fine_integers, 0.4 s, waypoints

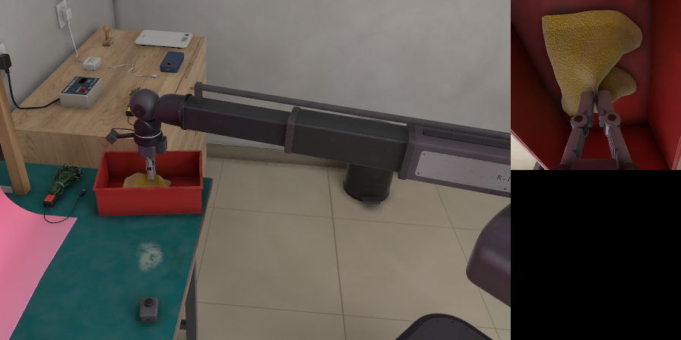R 810 524 817, -1 0 -100, 72 -70 0, 4. Camera -91 1018 1531, 60 -57 -57, -66 -75 6
81009,52433,81726,-28906,-12238,98,358

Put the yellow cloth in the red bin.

81022,52433,81274,-28917,-12233,92,0
